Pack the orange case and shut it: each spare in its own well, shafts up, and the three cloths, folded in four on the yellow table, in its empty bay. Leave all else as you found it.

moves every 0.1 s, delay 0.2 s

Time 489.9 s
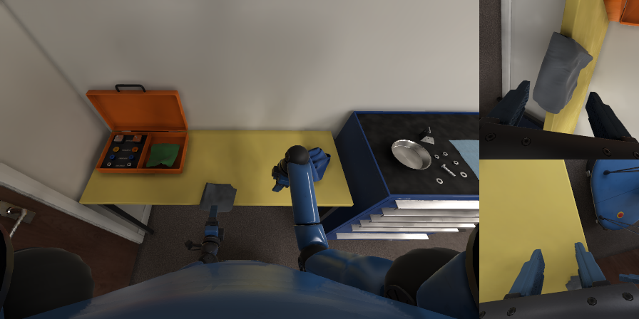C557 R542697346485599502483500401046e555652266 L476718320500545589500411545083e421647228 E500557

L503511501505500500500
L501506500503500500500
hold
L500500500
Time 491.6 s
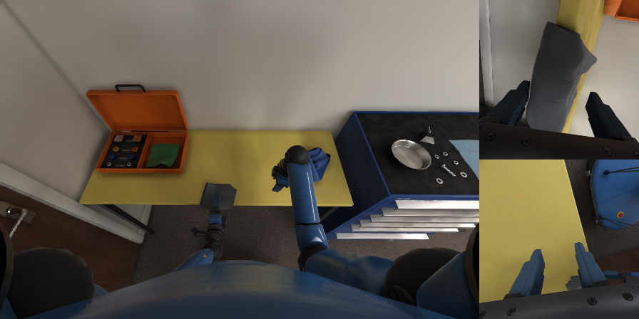C557 R541697346485599502483500401046e555652266 L477723336500536593500407536083e437652234 E500557

L500495497500500500485
L500497497
L500497498500500499488
L500497498
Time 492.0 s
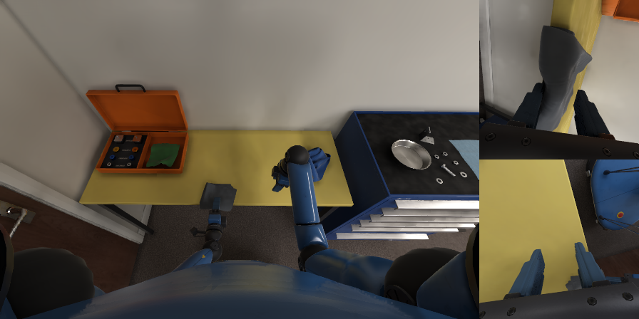C557 R541697346485599502483500401046e555652266 L477721335500536593500407536047e436651233 E500557

L500498497500500500487
L500500497
L500500497500499500490
L500500497
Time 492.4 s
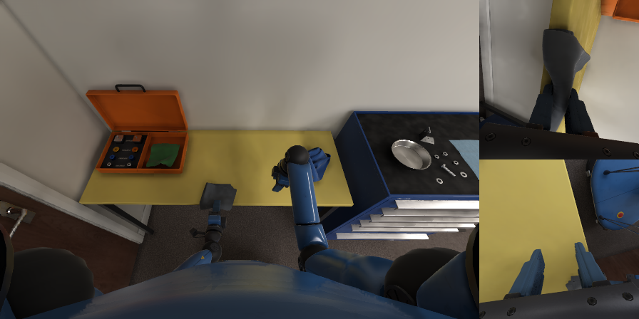C557 R541697346485599502483500401046e555652266 L477721334500536593500407536022e434651232 E500557

L500499498
hold
hold
L500500500500501500493
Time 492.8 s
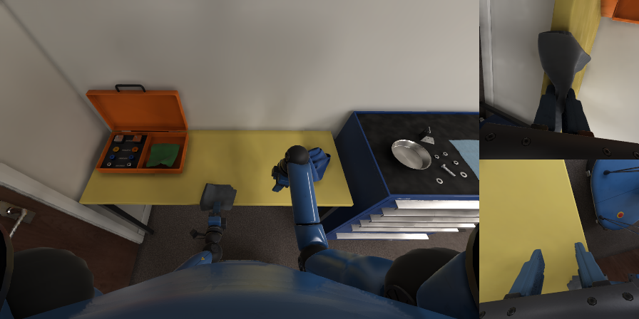C557 R541697346485599502483500401046e555652266 L477721333499537593499407537015e434651232 E500557

L500500500500500500493
L500500499501500500494
L501500500501500500494
L500500500500500500494
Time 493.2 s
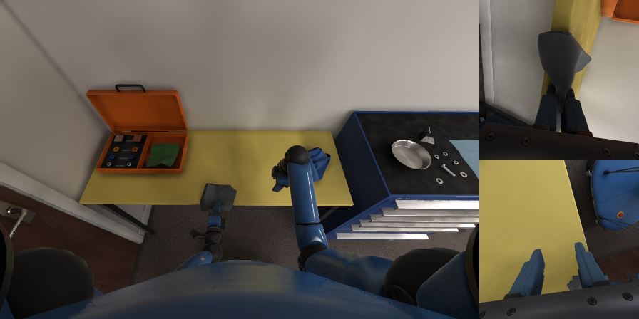C557 R541697346485599502483500401046e555652266 L477721333500536593499407536013e434651232 E500557

hold
hold
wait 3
L500499497
L500499494
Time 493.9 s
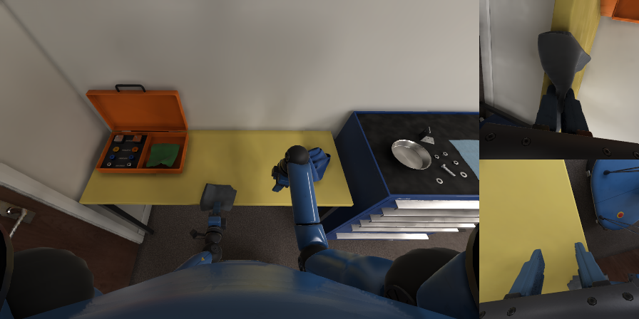C557 R541697346485599502483500401046e555652266 L477721333500536593500407536013e434651232 E500557

L500498494
L500498496500500500510
L500499498500500500507
L500499499500500500520
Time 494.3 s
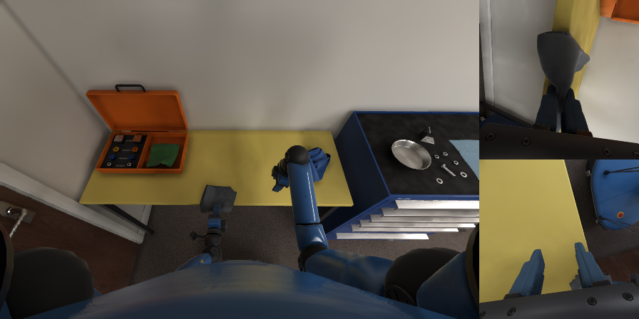C557 R541697346485599502483500401046e555652266 L477720331500536593500407536013e432651231 E500557

L500498500
L500498501
hold
L500499501
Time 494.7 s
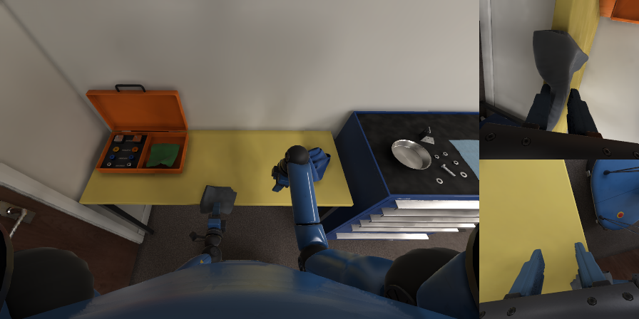C557 R541697346485599502483500401046e555652266 L477720331500536593500407536033e431650231 E500557

L500499503
L500499506
L500500508
L500500508
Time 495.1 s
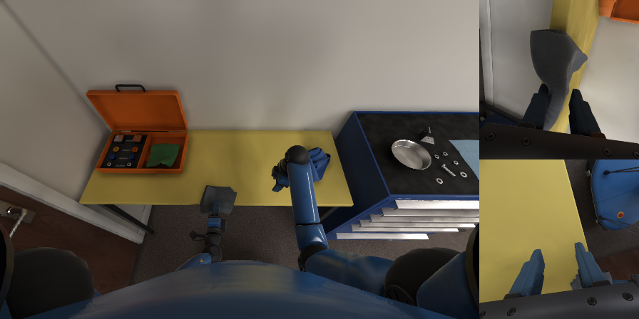C557 R541697346485599502483500401046e555652266 L477719332500536593500407536033e432650231 E500557

hold
L500500501500500500490
L500500499
L500500499500500500480
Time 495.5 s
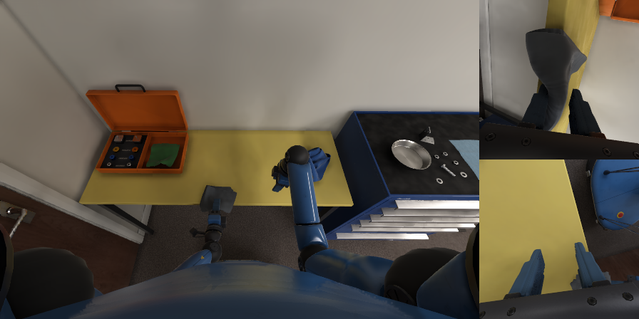C557 R541697346485599502483500401046e555652266 L477719334500536593500407536033e434651231 E500557

L500501498
L500502498500500500467
L500502498
hold
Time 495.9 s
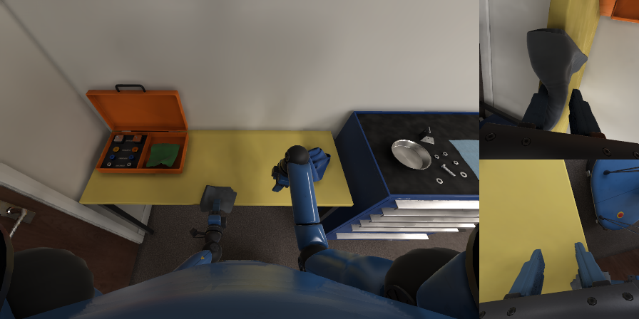C557 R541697346485599502483500401046e555652266 L477720334500536593500407536033e434651232 E500557

L500500499
hold
hold
hold
R493501503501500504503 L500496503495500500500
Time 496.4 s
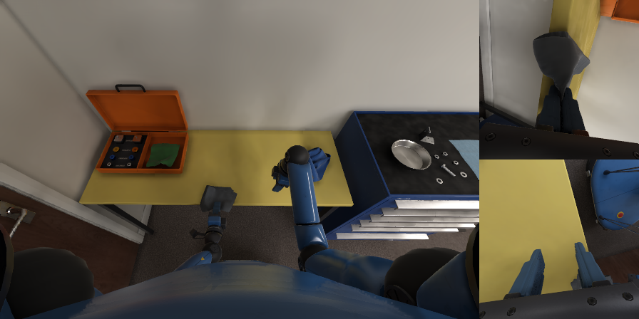C557 R541697346485599502483500401046e555652266 L477720333500536593500407536007e434651232 E500557

R486503505502501508507 L500491505490500500500
R482505507502501511500 L499488506487499500500
R480505507502501512505 L500486507486499500500
R480504508503501513500 L500485508486500500500
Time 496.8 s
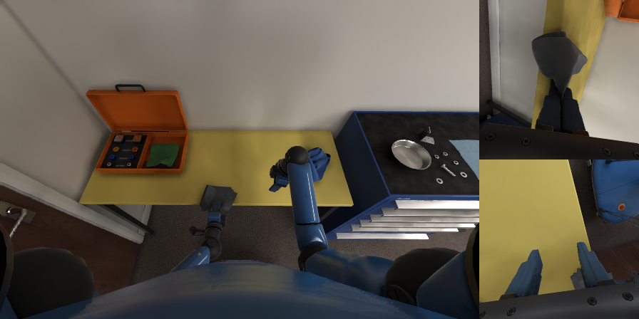C557 R537698348477597504483500402053e555652266 L477718335499545589500411545007e433650230 E500557

R480504508503501513505 L500485509485501500500
R480504507503501513500 L501486510485501500500
R480504507503501513505 L501486511485500500500
R480504507503501513500 L501485512485500501500
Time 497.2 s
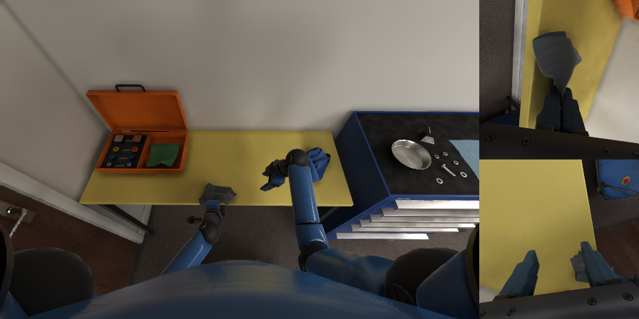C557 R529700351461592508481500402063e556652267 L476712338499562579499421562007e436650228 E500557

R480504508503501513504 L501484512485500501500
R480504508503500513500 L501484512485500500500
R481503508502501513505 L500485513485500500500
R481503507502501513500 L500485513486500500500
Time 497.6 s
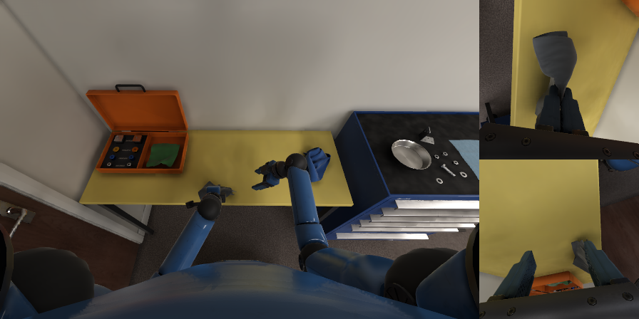C557 R519702355442580512480500402072e556652267 L477704344499579561500439579007e442652235 E500557

R481503507503501513503 L500485513487500500500
R483503506503501511500 L500485514487500500500
R487502504502500508500 L500485515487500500500
R493501502501500505500 L500485515488500500500
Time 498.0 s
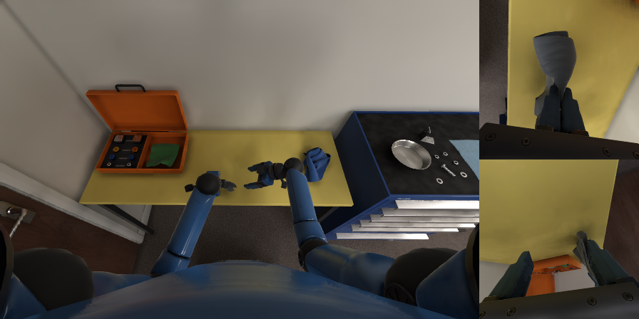C557 R511704358427567516479500402080e556651270 L477698350500590543500457590007e449654248 E500557

L500485515488500500500
L500485514488500500500
L500485514488500500500
L500486512490500501500
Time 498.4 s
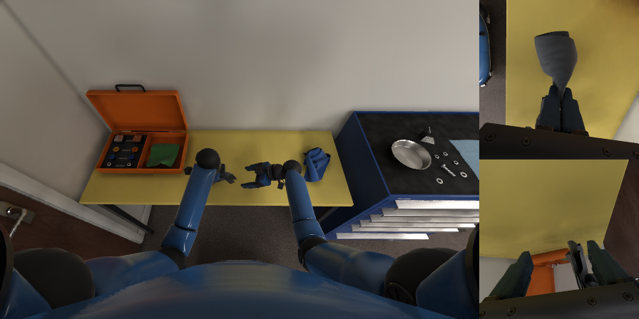C557 R508704359423562517478500402080e556651271 L477691356500597526500474597007e454652264 E500557

L500489509493500501500
L500494504496500500500
hold
hold
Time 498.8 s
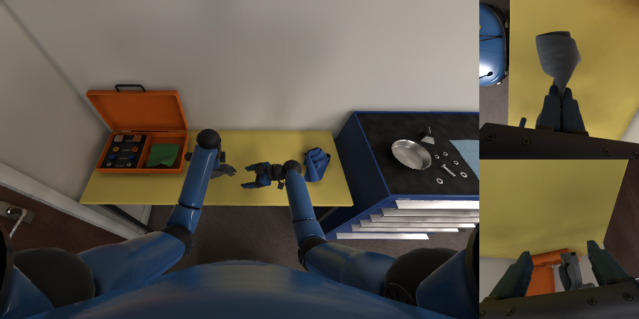C557 R508704359423562517478500402080e556651271 L477686361500599513500487599007e457648278 E500557

hold
hold
hold
hold
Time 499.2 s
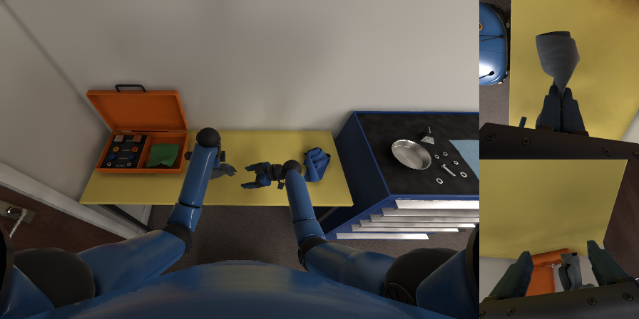C557 R508704359423562517478500402080e556651271 L477686361500599512500488599007e457648279 E500557

hold
R500499500
R500497501500499501500 L500498500
R498493503501497505500 L500493500502500500500
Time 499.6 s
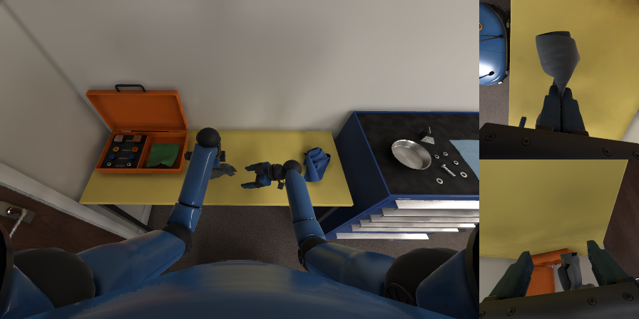C557 R508704359423562517478500402080e556651271 L477686361500599512500488599007e457648279 E500557

R497490505501495509496 L500488500504500500500
R497489506501494511500 L500487500504500500500
R497488507501494511494 L500487500504500500500
R497488507501494511500 L500487499504500500500
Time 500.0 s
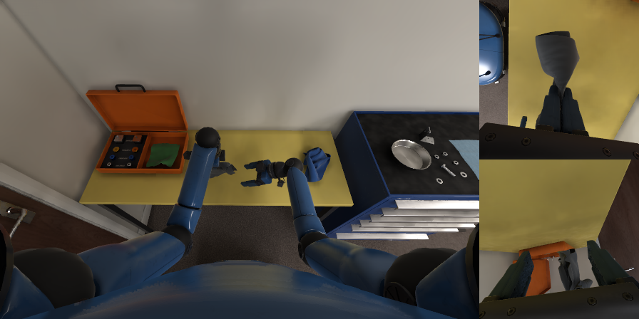C557 R507701360417554513484499401080e556650274 L477682361500599516500484599007e457648278 E500557

R496487507501494511500 L500487499504500500500
R497487506501494511500 L500487500504500500500
R497488506502495510496 L500490500503500500500
R498489506501495509500
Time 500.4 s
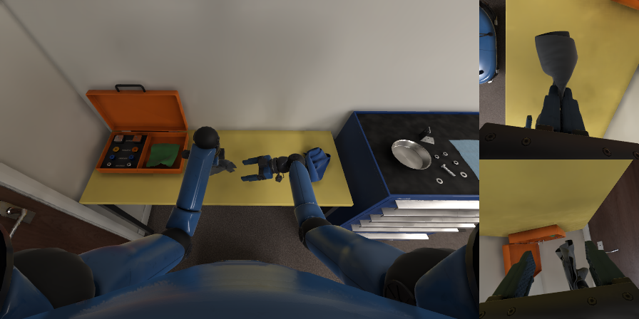C557 R505696363408539505494499400074e557646284 L477676361500597523500477597007e457649277 E500557

R498491504501496507500
R499495502501498504500
hold
hold
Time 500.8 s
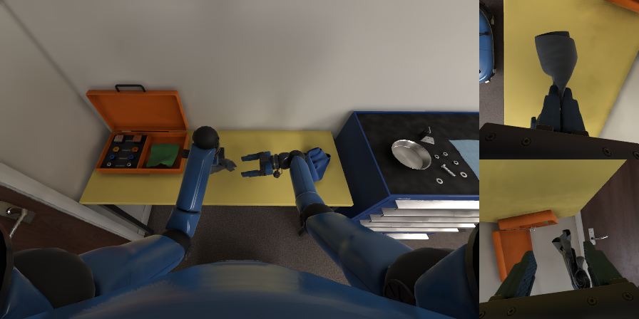C557 R504691366404527500500500400070e558642293 L477675361500597525500475597007e457649276 E500557

hold
hold
hold
hold
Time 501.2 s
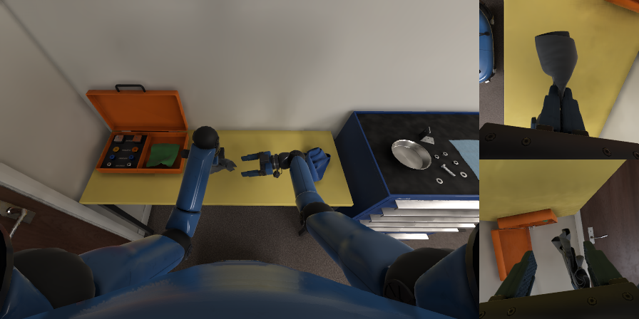C557 R505691366404527500500500400070e558642294 L477675361500597525500475597007e457649276 E500557

hold
hold
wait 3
R498502499500500500494 L500499496
R496505498500500500486 L500499491
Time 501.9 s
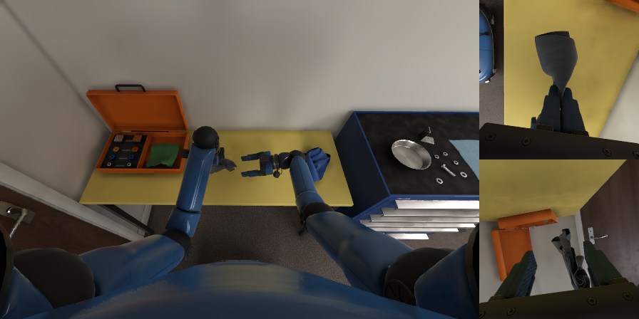C557 R505691366404527500500500400070e558642293 L477675361500597525500475597007e457649276 E500557

R495505498 L500500489
R495504498500500500480 L499500490
R495505498 L499500490
R495505498 L500500489
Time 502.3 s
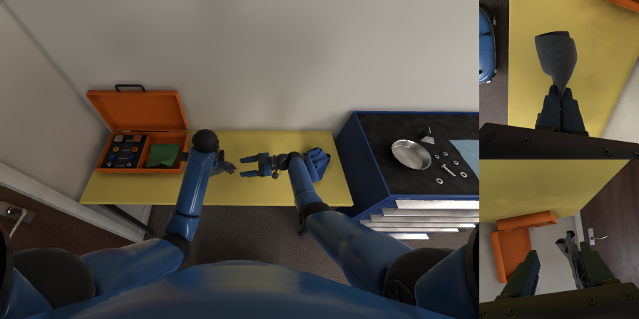C557 R503693365404527500500500400053e558642294 L477675358500597525500475597007e456650273 E500557

L501499490
L500500491
L500500495
R499500500
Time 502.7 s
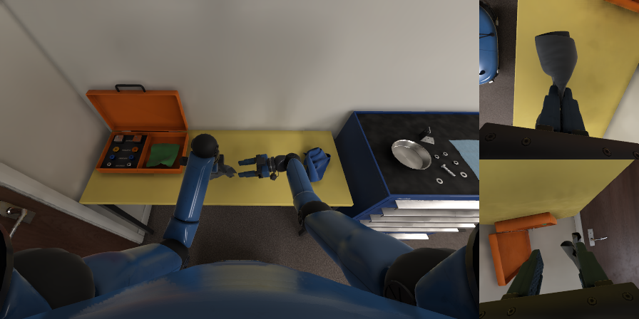C557 R501695364404527500500500400050e557641294 L477675353500597525500475597007e455651270 E500557

R496501500
R492501500
R490501500
R490501500
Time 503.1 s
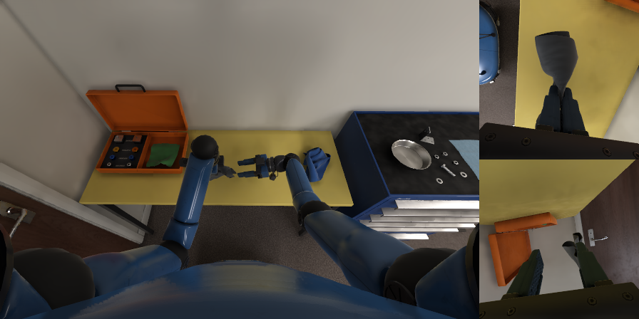C557 R500695364404527500500500400050e557641294 L477675353500597525500475597007e455651269 E500557

R490501500
R490501500
R490501500
R491501500
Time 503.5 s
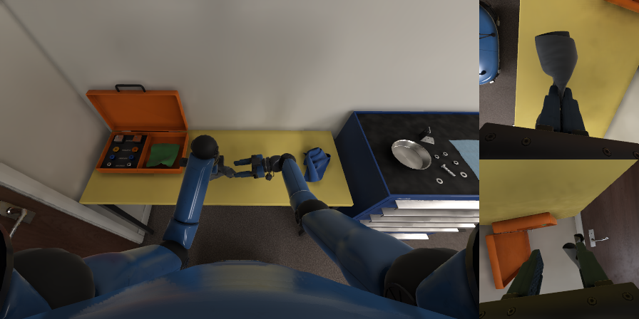C557 R496696365404527500500500400050e555641295 L477675353500597525500475597007e455651269 E500557

R491501500
R491501500
hold
R499499500
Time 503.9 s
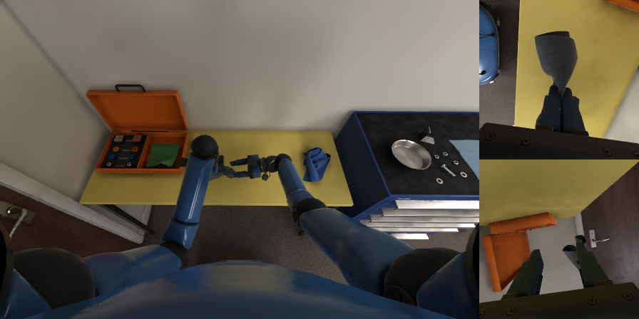C557 R492696365404527500500500400050e553640296 L477675353500597525500475597007e455651269 E500557

hold
hold
hold
hold
hold
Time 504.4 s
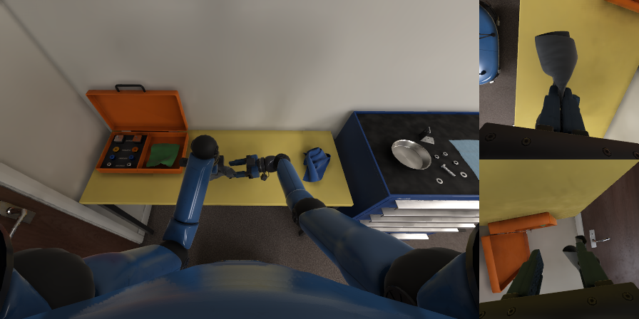C557 R491696365404527500500500400050e553640296 L477675353500597525500475597007e455651269 E500557

hold
R498501497
R495501495
R494501494
R494501494
R495501494
R495501494
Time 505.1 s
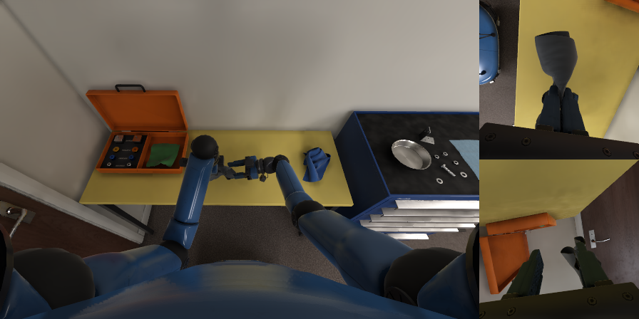C557 R489697363404527500500500400050e552641294 L477675353500597525500475597007e455651269 E500557

R496501494
R496501493
R495501494
R495501494
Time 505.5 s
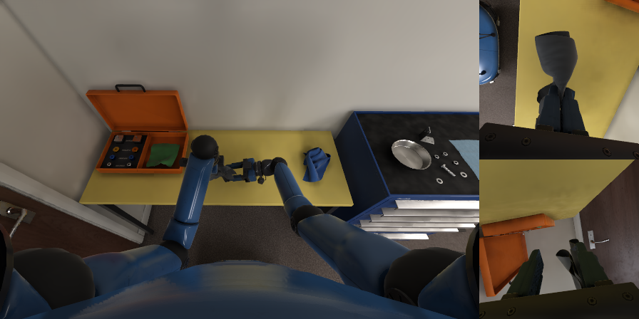C557 R487697361404527500500500400050e551643291 L477675353500597525500475597007e455651269 E500557

hold
hold
hold
hold
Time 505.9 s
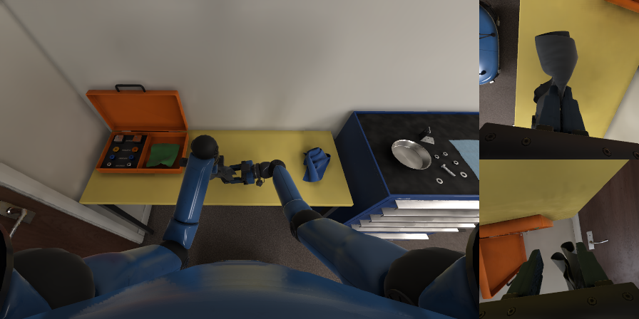C557 R485698358404527500500500400050e551644288 L477675353500597525500475597007e455651269 E500557

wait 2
R499496499
R498493498
R498492497
R498492498
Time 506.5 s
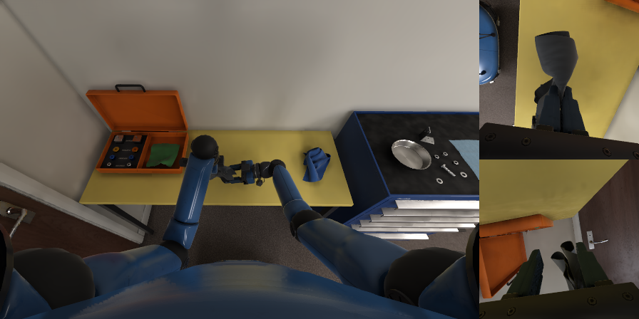C557 R485697358404527500500500400050e551644288 L477675353500597525500475597007e455651269 E500557

R498492499
R498492499
R498492499
R497492499
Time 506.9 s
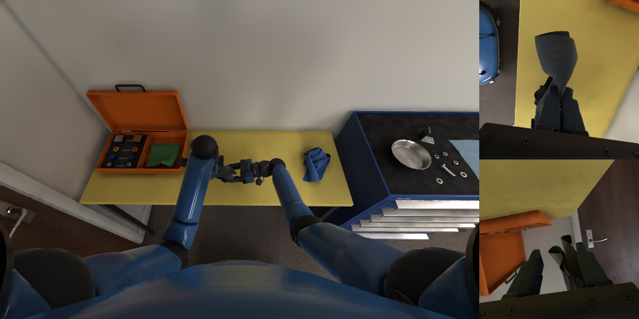C557 R484694358404527500500500400050e551646285 L477675353500597525500475597007e455651269 E500557

R497492499
R498493500
R499496500
R499498500
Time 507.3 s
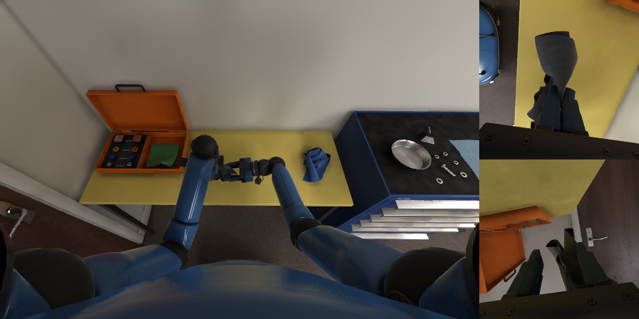C557 R483690357404527500500500400050e551647283 L477675353500597525500475597007e455651269 E500557

hold
hold
hold
hold
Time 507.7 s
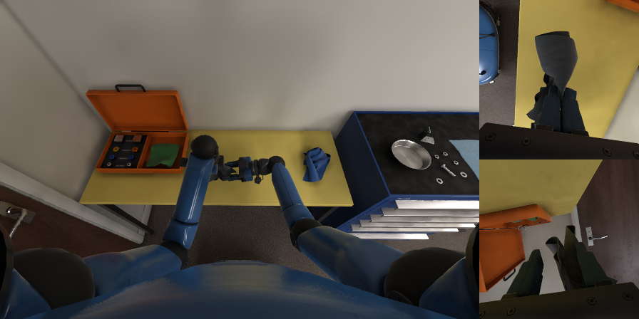C557 R482689357404527500500500400050e551647283 L477675353500597525500475597007e455651269 E500557

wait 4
R500500500500500500485
hold
hold
hold
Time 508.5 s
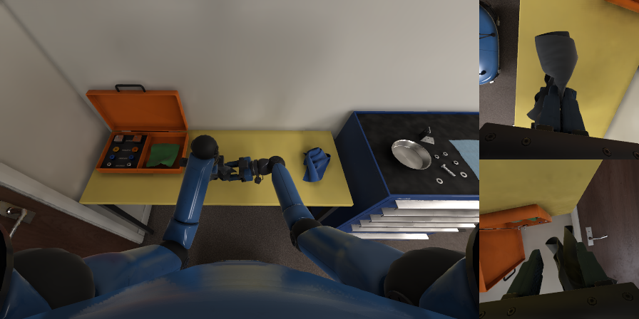C557 R482690357404527500500500400050e551647283 L477675353500597525500475597007e455651269 E500557

hold
hold
R500499500500500500485
hold
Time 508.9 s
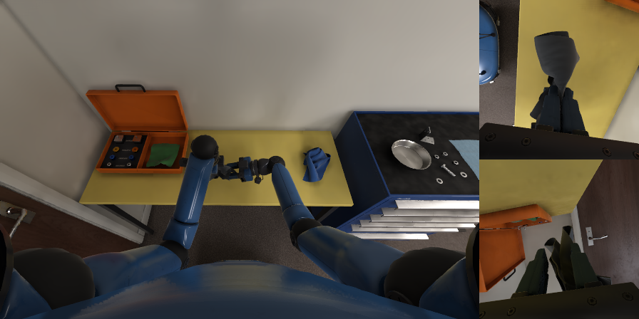C557 R482689357404527500500500400035e551647283 L477675353500597525500475597007e455651269 E500557

hold
R500500500
R500500500500500500490
R500500501500500500490
R500500501500500500495
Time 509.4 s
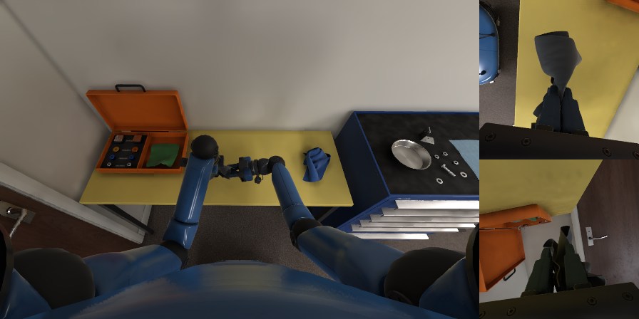C557 R482689357404527500500500400020e551647283 L477675353500597525500475597007e455651269 E500557

R500499500500500500495
R500499500500500500495
hold
hold
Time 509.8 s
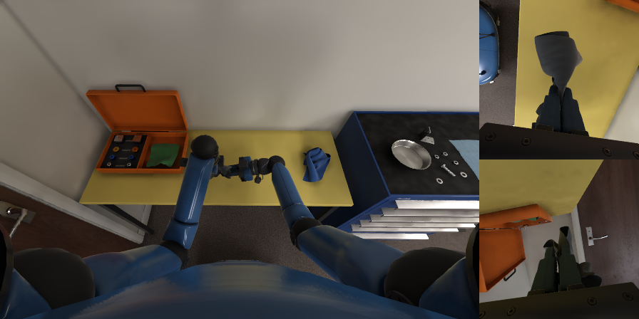C557 R482689358404527500500500400007e551646283 L477675353500597525500475597007e455651269 E500557

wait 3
R500499499493502500500 L500499502
R500498498487503500500 L500498504
R500498498485504500500 L500497506
R500498498484505500500 L500498506
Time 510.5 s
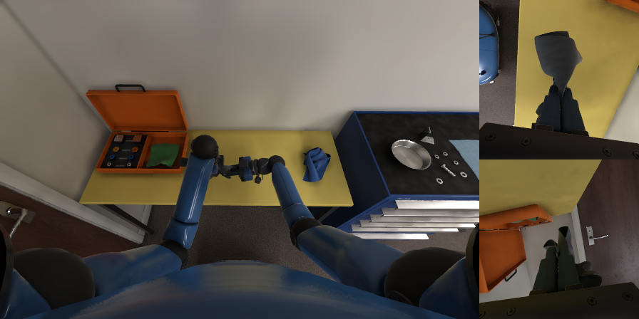C557 R482689358404527500499496400007e551646283 L477675353500597525500475597007e455651269 E500557

R500498497483505500500 L500498506
R500497497484504501500 L500498506501500500500
R500497497484504501500 L500498506
R500498498484504500500 L500499506
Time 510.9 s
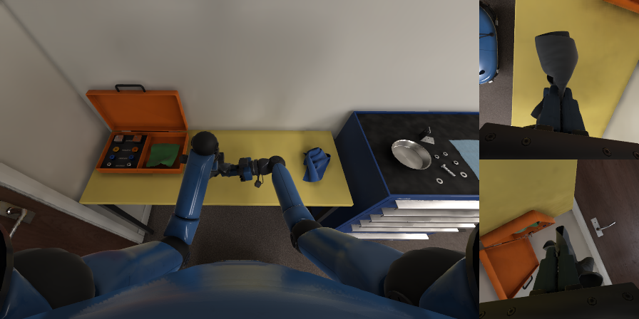C557 R482688357404527500492472404007e551647282 L477674356500597525500475597007e456650272 E500557

R500498498484504500500 L500500505
R500497498484505500500 L500500505499500500500
R500497498484505500500 L500500505
R500498497484504500500 L500501505
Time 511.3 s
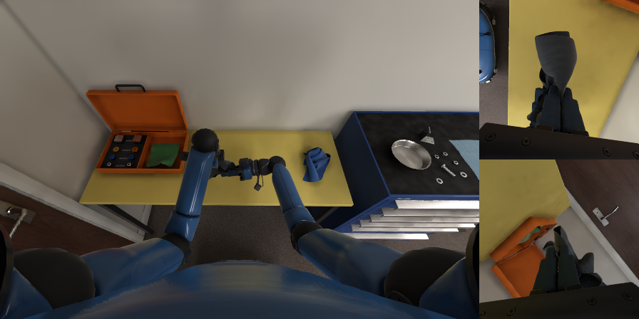C557 R482687356404527499486449415007e551647281 L477673358500597525500475597007e456650274 E500557

R500498497483504500500 L500501505
R500498498483504500500 L500501504499500500500
R500497498484504500500 L500502504
R500497498484505500500 L500502504
